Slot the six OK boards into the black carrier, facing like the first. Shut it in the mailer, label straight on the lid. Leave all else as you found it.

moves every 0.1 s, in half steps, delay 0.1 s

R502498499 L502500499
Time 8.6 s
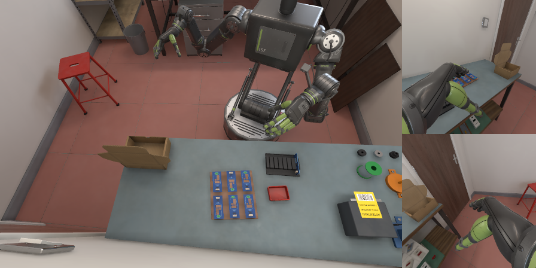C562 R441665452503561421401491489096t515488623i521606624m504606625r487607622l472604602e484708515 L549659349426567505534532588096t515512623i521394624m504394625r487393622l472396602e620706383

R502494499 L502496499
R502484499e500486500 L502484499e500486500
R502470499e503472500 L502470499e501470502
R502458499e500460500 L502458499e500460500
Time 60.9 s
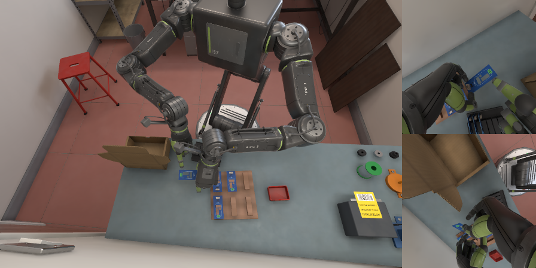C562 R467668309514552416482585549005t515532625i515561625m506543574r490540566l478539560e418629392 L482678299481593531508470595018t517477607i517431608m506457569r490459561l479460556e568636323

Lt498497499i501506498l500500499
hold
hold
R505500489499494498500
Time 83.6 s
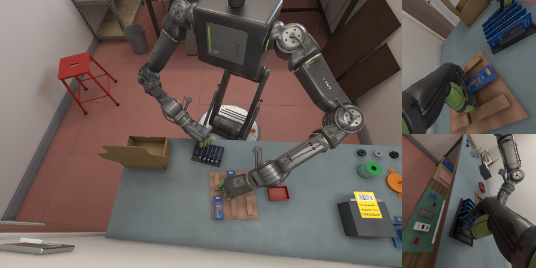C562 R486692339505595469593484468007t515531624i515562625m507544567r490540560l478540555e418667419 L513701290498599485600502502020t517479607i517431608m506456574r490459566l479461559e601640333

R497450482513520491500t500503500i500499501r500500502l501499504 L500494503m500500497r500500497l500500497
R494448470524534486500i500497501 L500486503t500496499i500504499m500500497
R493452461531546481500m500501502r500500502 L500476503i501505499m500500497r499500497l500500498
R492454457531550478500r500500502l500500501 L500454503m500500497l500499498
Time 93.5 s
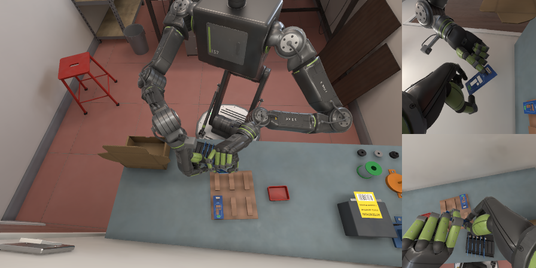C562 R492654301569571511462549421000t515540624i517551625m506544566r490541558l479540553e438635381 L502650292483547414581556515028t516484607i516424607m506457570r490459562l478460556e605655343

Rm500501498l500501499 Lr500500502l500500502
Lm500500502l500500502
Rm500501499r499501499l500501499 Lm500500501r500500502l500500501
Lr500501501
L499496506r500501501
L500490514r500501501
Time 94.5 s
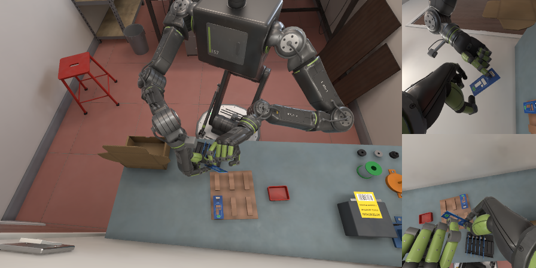C562 R492654301568572512464548420000t515540624i517551626m506545563r490542556l478542551e438635381 L503646298483548414581556515029t516484607i516423608m506457574r490460566l478461559e605655343

R489512522475462513500 L501518492524512486500
R488518528471452515500 L493546459535516480500
R489518530470450516500 L490562436541518479500
R489518530467448516500 L488568428543520477500
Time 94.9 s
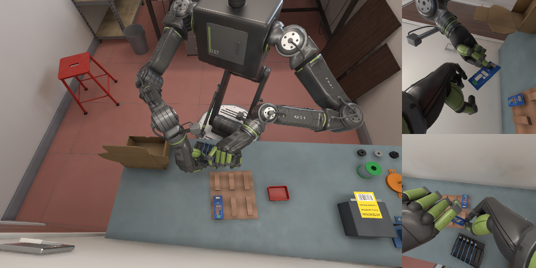C562 R490658306556581517486529406000t515540624i517551626m506545563r490542556l478542551e433639385 L503653294483566427589542517029t516484607i516423608m506457574r490460566l478461559e608647340

R488518532467448516500 L490570426544520476500
R488518532468448517500 L487568426544520479500
R488516532468448517500 L486568427544520479500
R490516531471452515500 L487564433540520480500
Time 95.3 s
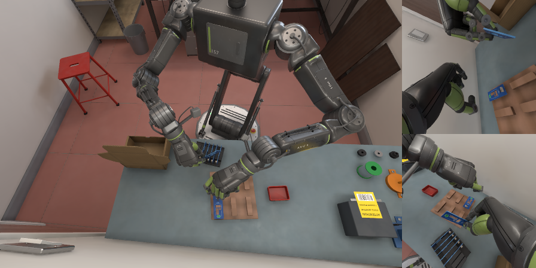C562 R487663313538591514522506403000t515540624i517551625m506545563r490542556l478542551e427644391 L501670278488589455597520514029t516484607i516423608m506457574r490460566l478461559e601640333

R489516530473456514500t502510497r500501500 L488560440536518482500
R489516530473456514500 L491560452529514485500
R488516532471450515500 L492562464521510488500
R488518535468448517500e477508523 L497552478514506492500
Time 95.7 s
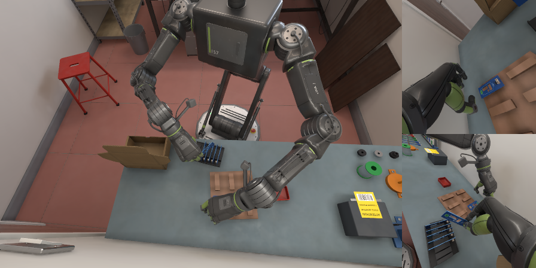C562 R484667318524597505555491417000t515540624i517552626m506545563r490543556l478542551e422648396 L499685266497598480600504504029t516484607i516423608m506457574r490460566l478461559e582639326

R488520535468448517500 L500532493
R487520534468448517500 L501514502
R488522532470450516500
R491528528476460514500
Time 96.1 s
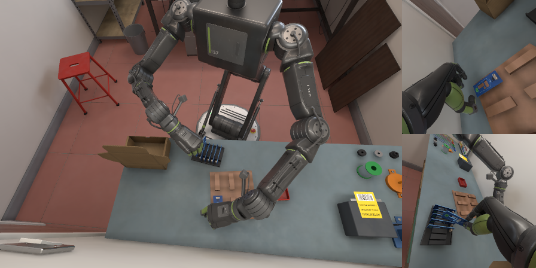C562 R481672325512599488584483448000t515540624i517552626m506545563r490543556l478542551e417651402 L498691265498599485600502502029t516484607i516423608m506457574r490460566l478461559e574641325

R492534520484472509500
R495534511492486503500
R498524504497496502500
R500514503
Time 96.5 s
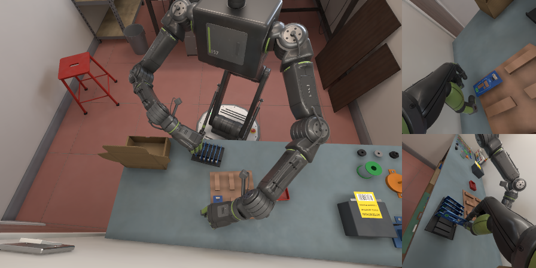C562 R480679328510597480592484465000t515540624i517552626m506545563r490543556l478542551e416654406 L498691265499599485600502503029t516484607i516423608m506457574r490460566l478461559e574641325

R500504503500500500500
hold
hold
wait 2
R500504503 L501514502
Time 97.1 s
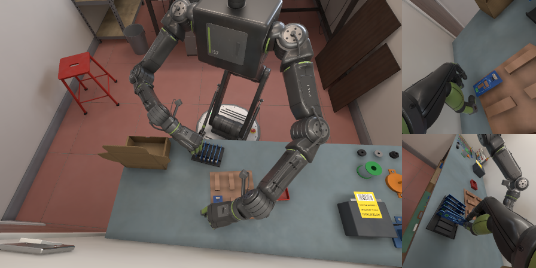C562 R480681328509597480593484466000t515540624i517552626m506545563r490543556l478542551e416655407 L498691265499599484600502503029t516484607i516423608m506457574r490460566l478461559e574641325

R500510503500502497500 L502530499499502498500
R500518503 L502536499
R498522504499502498500 L500530500
R498522504 L500522503
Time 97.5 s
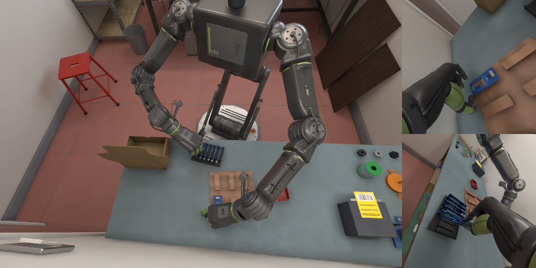C562 R480683328510597480592483465000t515540624i517552626m506545563r490543556l478542551e417657408 L499697264499599484600501502029t516484607i516423608m506457574r490460566l478461559e572644326

R500518503 L501512504
R500514503
R501512504
R501514504502500499500
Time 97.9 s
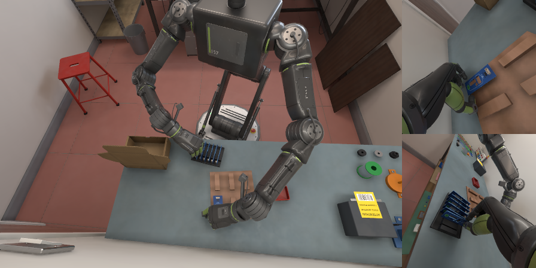C562 R480687328510597479592483464000t515540624i517552626m506545563r490543556l478542551e417659409 L499701264499599484600501502029t516484607i516423608m506457574r490460566l478461559e572645326

R501514504
R500510503506500498500
R501508502510500498500
R500508500512500496500
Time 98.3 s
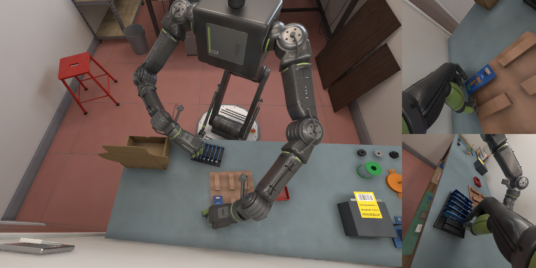C562 R480691329511598482592483464000t515540624i517552626m506545563r490543556l478542551e418660410 L499701264499599484600501502029t516484607i516423608m506457574r490460566l478461559e572645326

R499510498512500496500
R499506498509500499500 L500498503
R498504501504500499500
hold
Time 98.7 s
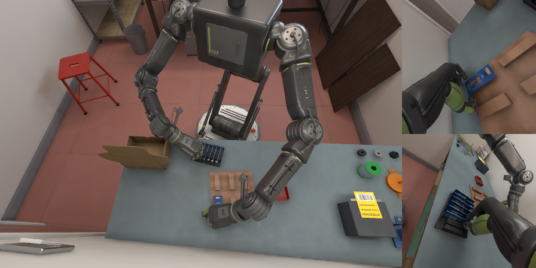C562 R480692328514599490591484462000t516540624i517551625m506545563r490543556l478542551e420659407 L499701264499599484600501502029t516484607i516423608m506457574r490460566l478461559e572645326

hold
hold
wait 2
Rt501505498i500495498 Lt501494499i501511500
R497504502t500501500i500499500 L498498501
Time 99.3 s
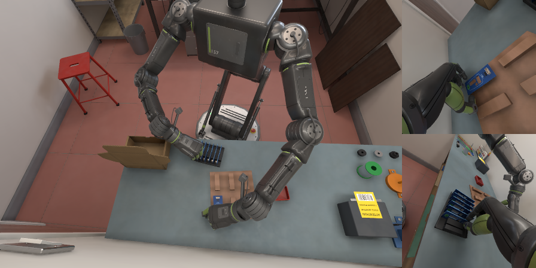C562 R480692328514599491591484462000t516540624i517552626m506545563r490543556l478542551e420659407 L499701264499599484600501502029t516484607i516423608m506457574r490460566l478461559e572645326

R495504503t500498500i500502500 Li501505500
R493504505t500496500i500504500 Lt500501500
R495500503t500492500i499510500m500499503r500499502l500499501 Lt500499500i501503499m500500499r500500499
R495498503t500491500i499513499m500499506r500500504l501497503 Lt500498499i501505498m500500497r500500498l501500498
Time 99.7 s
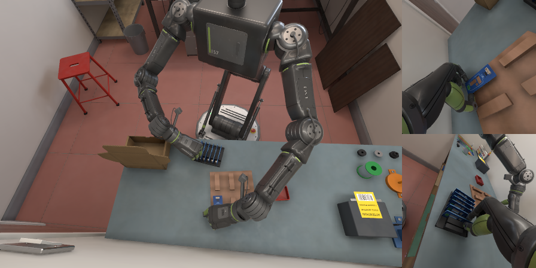C562 R479693328514599491591484462000t515539624i517554626m506545563r490543556l478542551e419659407 L499701264499599484600501502021t516480606i517430608m506457574r490460566l478461559e571645326

R497486502t500490501i499507498r500499504l500499504 Lt500497499r500500497
R500470500502502499500t499494501m500500504r500497504l501499503 Lt500496499i500504499m500500497r500500497l501500497
R503456493508512497500t499500500m500501503r500498504l500501504 L500498503m500500497
R501450484514526492500t500503500i500499501m500500502r500499505 L500496503i500505499r500499498l500499498
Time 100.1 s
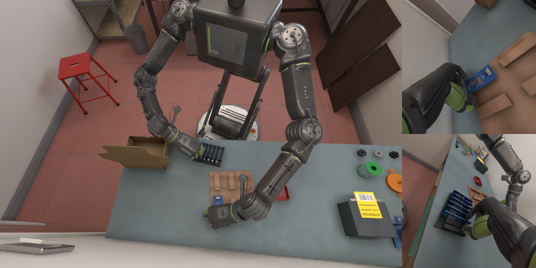C562 R479689328514599492590484460009t515529625i516563625m506544569r490540561l478540555e419658407 L499700264499599484600501502019t517478606i517432607m506457570r490460563l479461557e571645326

R499448474524540488500i500498501m500500502r500501503l500500503 L500490503t500498499
R497448468531550485500i500498500m500500502r500500502 L500478503
R498450465533554484500m500500502r500500501e504468475 L501454502
R499452467530554484500m500500502 L501432504
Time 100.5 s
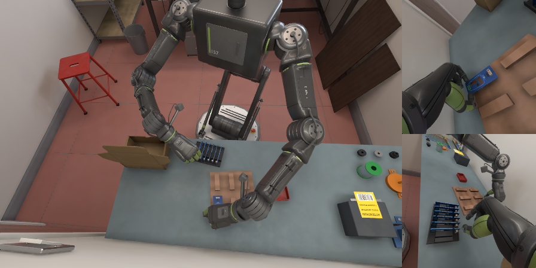C562 R479678322523597506571487431006t515532624i516561625m506544572r490540565l478540559e419654402 L499697264499599484600501502018t517477606i517432608m506457569r491459561l479460555e572644326

R497452468531554485500l501500501 L500412510497498502500
R498454470533554484500m500499501 L501404516492494506500e541466496
R499456471529550485500m500499501l501499501 L505416528478490510500
R499458474527546486500 L505434543467486516500
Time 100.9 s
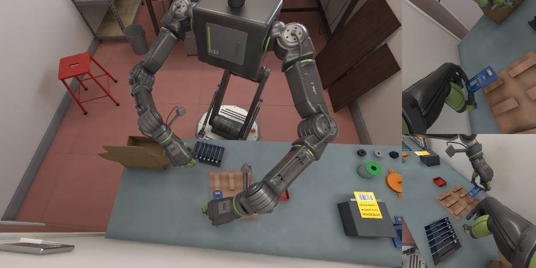C562 R479668315539591517537501407005t515532624i516561625m506544574r490540566l479540559e421647397 L499679266497598479600504505018t517477607i517432608m506457569r491459561l479460555e578638325

R500460476527544486500 L506444554463482521500
R497460475526546489500 L504446558460480523500
R497462475526546489500 L504448561458482524500
R497460475527544486500 L500450563456482524500e546540538
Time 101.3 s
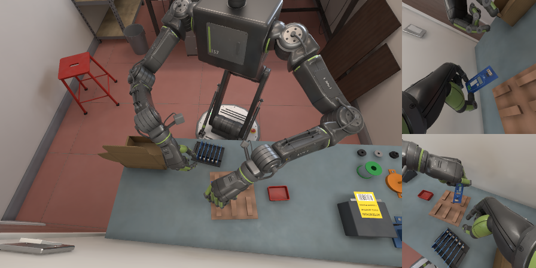C562 R480659309553583519504519402005t515532624i516561625m506543574r490540566l479539560e423641392 L500667276487586450596523514018t517477607i517432608m506457569r491459561l479460555e598637330

R497460475527544486500 L501450560456480524500e523572543
R497460475528548488500 L503448557454478525500e504592548
R500460476530550487500 L506448557452478526500e493594553
R510476483524540488500 L505458545463482521500
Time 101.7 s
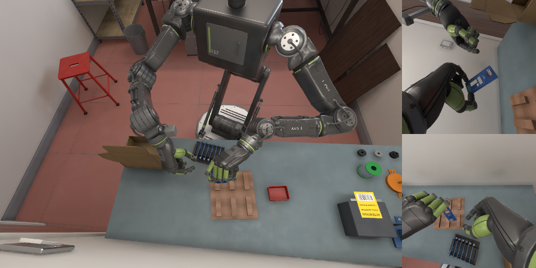C562 R479651302567573514474541412005t515532624i516561625m506543574r490540566l479539560e427634386 L501655288482561423587546516018t517477607i517432608m506457569r491459561l479460555e604650340

R523498491516526491500 L502474528478488513500
R526512499508514497500 L501488512489494505500
R520514501
R512510504500500500500
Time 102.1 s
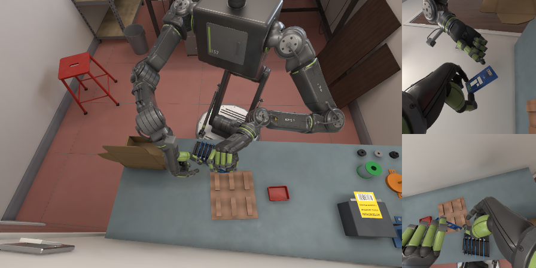C562 R484650300573568509461551423005t515532624i516561625m506543574r490540566l479539560e432632383 L502650292483547413581556514018t517477607i517432608m506457569r491459561l479460555e603661346

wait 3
R500498503
hold
hold
R512498506497500500500
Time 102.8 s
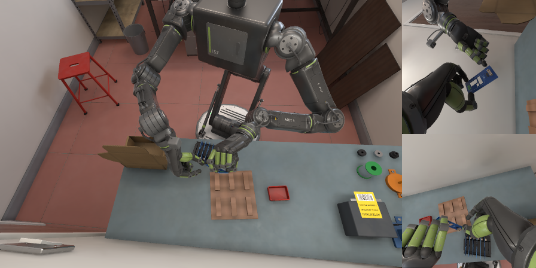C562 R485652300573568509462551423005t515532624i516561625m506543574r490540566l479539560e432632383 L502650292483547413581556514018t517477607i517432608m506457569r491459561l479460555e603661346

R524498510496500501500
R527504511494498502500
R526508509
R522510507
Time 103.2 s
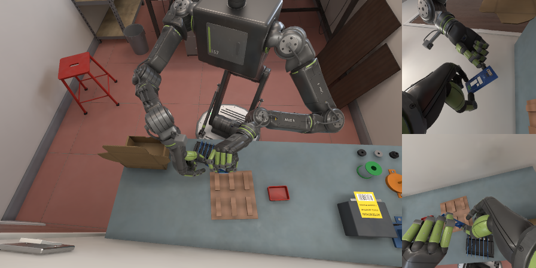C562 R490652301572569508462549421005t515532624i516561625m506543574r490540566l479539560e433634383 L502650292483547413581556514018t517477607i517432608m506457569r491459561l479460555e603661346

R515510504
R508506504
hold
hold
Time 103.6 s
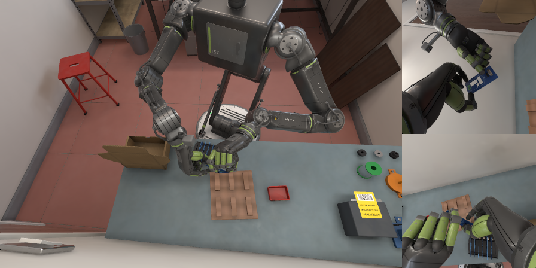C562 R493655302572569507462548421005t515532624i516561625m506543574r490540566l479539560e434636383 L502650292483547413582556514018t517477607i517432608m506457569r491459561l479460555e603661346

hold
Rt500505500i500496500
hold
Rt500505500i500496500
Rt500505500i501495500
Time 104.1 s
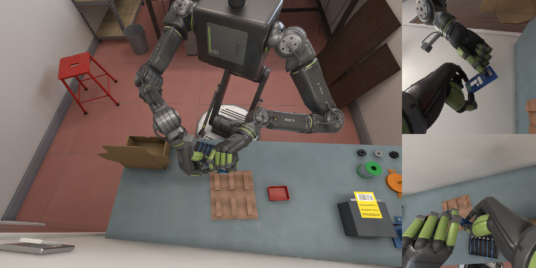C562 R493655302572569507462548421000t515536625i516558625m506543574r490540566l479539560e434636383 L502650292483547413581556514018t517477607i517432608m506457569r491459561l479460555e603661346

Rt500505500
Rt500505500i501495500
Rt500503499i500498499
Rt501507497i501494497m500500498r500500499l500500498
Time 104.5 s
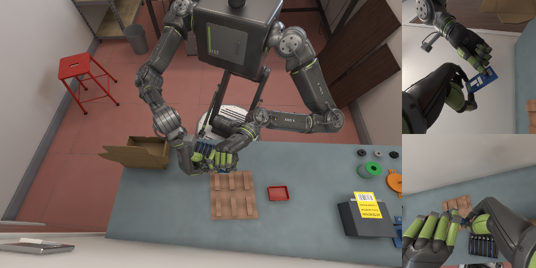C562 R493655302572569507462548421000t515540625i517554626m506543574r490540566l479539560e434636383 L502650292483547413582556514018t516477607i517432608m506457569r491459561l479460555e603661346

Rt501511495i502490495m500500497r500500497
Ri502490496m500500497l501500497
Rm500500497r500500497
Rm500500497r500500497l501501497 Lt499499499i500503499
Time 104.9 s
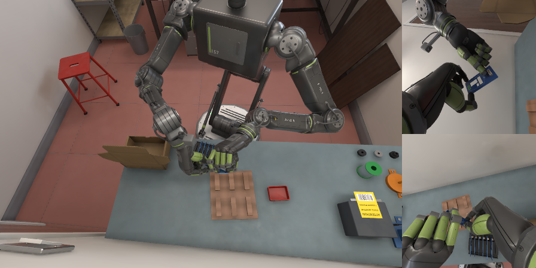C562 R493655302572569508462548421000t515542624i517553625m506543571r490540563l479539557e434636383 L502650292483547413581556514018t517477607i517432608m506457569r491459561l479460555e603661346

Rt501509497m500500497r500500497 Lt501500500i500501500
Ri501491497m500500497r500500497l500500498 Lt500502500i500498500
Rm500500497r500501497l500500498 Lt499505501i499496500
Rm500500497l500500498 Lt498510504i498487502m500500501r500500501l500500501
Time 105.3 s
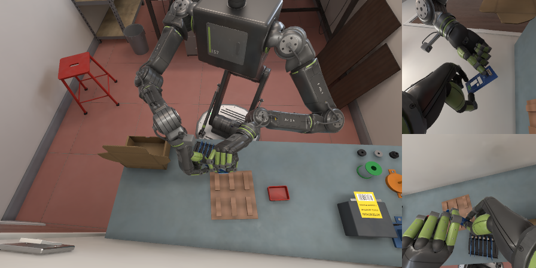C562 R493655302572569507462548421000t515542624i517553625m506544567r490540560l479539554e434636383 L502650292483547413581556514020t517479607i517431608m506457569r491459561l479460555e603661346

Rm500500497r500501498l500501498 Lt498511508i498485508m500500503r500500502l500500502
Rt501509497r500501498 Li499490507m500500504r500501503l500501503
Rm500501498l500501499 Lt499503504m500500504r500500502
Li500500501r499500502
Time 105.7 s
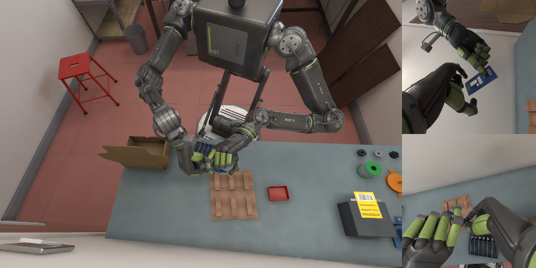C562 R493655302572569507462548421000t515541624i517553625m506544564r490541557l479540552e434636383 L502650292483547413582556514039t515490614i515416616m506457572r491460564l479461558e603661346

Ri501492497m500501499r499501499l500501499 Lt500500501r499500502l500500501
Ll500500501
Lr500500501
hold
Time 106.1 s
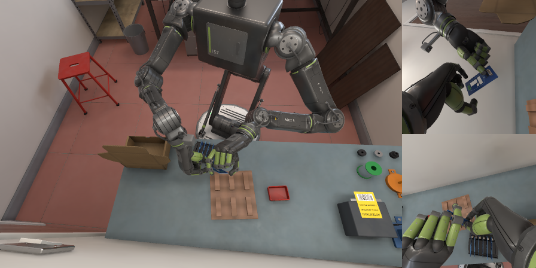C562 R493655302572569507462548421000t515541624i517553625m506545563r490542556l478542551e434636383 L502650292483547413582556514039t515490616i515416616m506457574r490460566l478461559e603661346

hold
L499494508
L503490518
R498498504498498501500 L504480524504498502500
R497500507495496503500 L506470525513496505500
R494504512489484505500e486502508 L503460515526494513500
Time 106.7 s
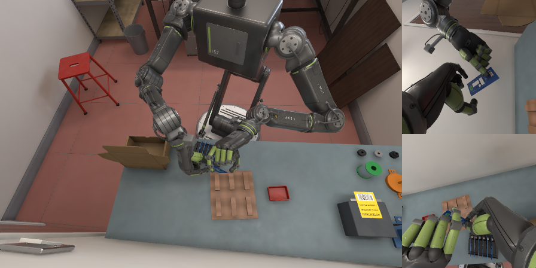C562 R493655302572569508462548421000t515541624i517553625m506545563r490542556l478542551e434636383 L502648295483548414581557516039t515490616i515416616m506457574r490460566l478461559e603661346

R487510519481468511500 L500454497541490520500
R483514524473458517500 L497452485552486525500
R482516530469452519500 L497450482556486527500
R483516531469448519500 L499450481556488527500
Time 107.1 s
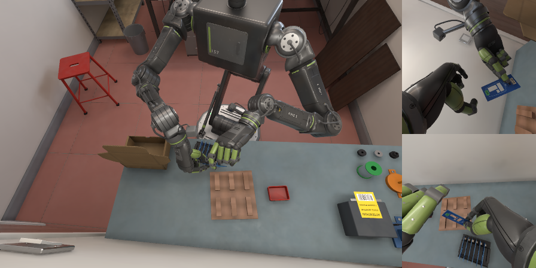C562 R491657305564576512477534409000t515541624i517553625m506545563r490542556l478542551e429638386 L503640295481568429571559538039t515490616i515416616m506457574r490460566l478461559e596658340

R484516533468448520500 L499452481556488527500
R484518533468448520500 L502454482556486527500
R482516534468448520500 L502456482554486525500
R482516534469448519500 L499472484547488521500
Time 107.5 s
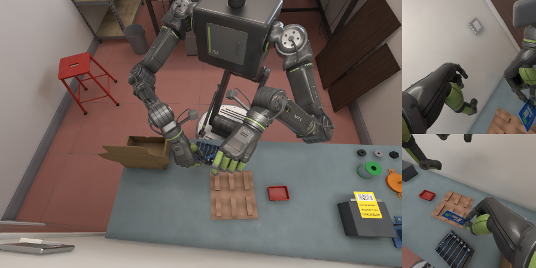C562 R487662312546588514512509401000t515541624i517553625m506545563r490542556l478542551e423642392 L502630292471588462554548569039t515490616i515416616m506457574r490460566l478461559e585652332

R482518534468448520500 L498498490532492514500
R482518534468448520500 L499514496516496509500
R482518534468448520500 L502516499505498504500
R481518535468446520500 L501510502
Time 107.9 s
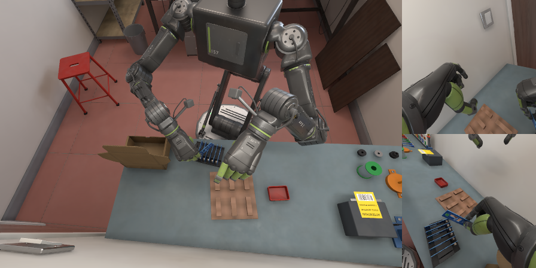C562 R482667319527596506549491413000t515541624i517553625m506545563r490542556l478542551e418645398 L502629290462591483545534583039t515490616i515416616m506457574r490460566l478461559e580651330

R482520537469446519500e478508528
R481520535469448519500e478506528
R481522535469450519500
R485526528474460516500 L500498503
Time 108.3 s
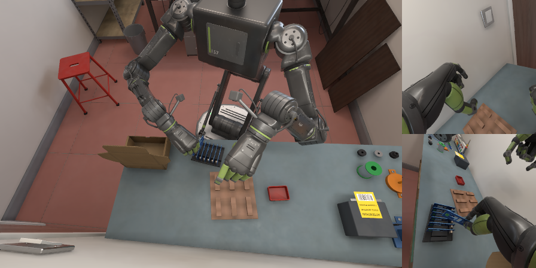C562 R478672326513599490581483443000t515541624i517553625m506545563r490542556l478542551e413647405 L502630289462591483544534583039t515490616i515416616m506457574r490460566l478461559e580652331

R491534519482474510500
R495534511493486505500
R497524507
R500514503
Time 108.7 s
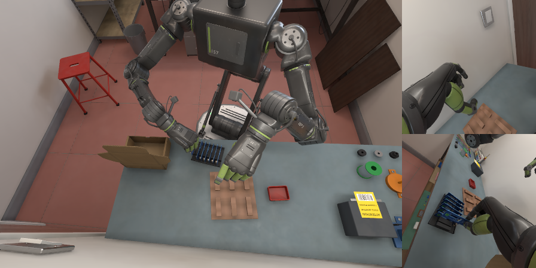C562 R475679329509597479592484465000t515541624i517553625m506545563r490542556l478542551e412651409 L502630289462591483544534583039t515490616i515416616m506457574r490460566l478461559e580652331

L500498503
hold
hold
hold
hold
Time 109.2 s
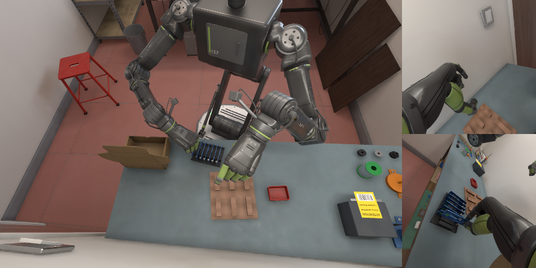C562 R475681329509597479592484465000t515541624i517553625m506545563r490542556l478542551e412652410 L502630289462591483544534583039t515490616i515416616m506457574r490460566l478461559e580652331

R500504503
R498510501500500497500
R497518502502500496500
R500522503
R501522504
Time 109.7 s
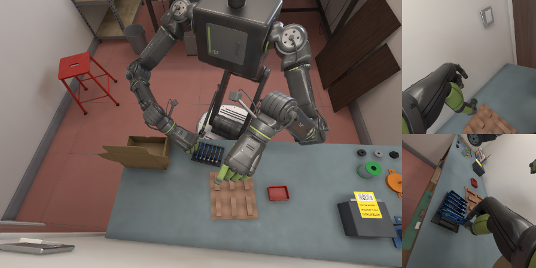C562 R475683329510597480592483465000t515541624i517553625m506545563r490542556l478542551e412653410 L502630289462591483544534583039t515490616i515416616m506457574r490460566l478461559e580652331

R500518503
R500516503
R501514502
R502514503
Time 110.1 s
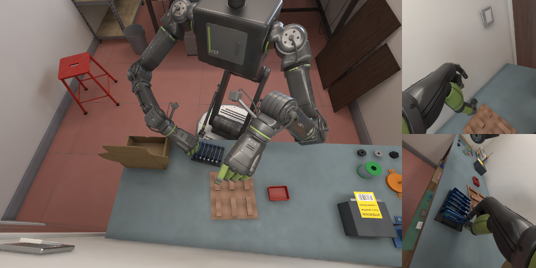C562 R475688329510597480592483465000t515541624i517553625m506545563r490542556l478542551e413655411 L502630289462591483544534583039t515490616i515416616m506457574r490460566l478461559e580652331

R501512504502500499500
R500510503506498498500
R500508503510498498500
R500510500512500496500
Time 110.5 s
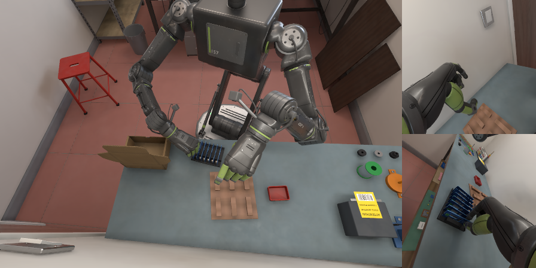C562 R475691330511598482592483465000t515541624i517553625m506545563r490542556l478542551e414656411 L502630289462591483544534583039t515490616i515416616m506457574r490460566l478461559e580652331

R499510498512500496500t502508497r500501500
R499506498509500499500
R498504501504500499500
hold
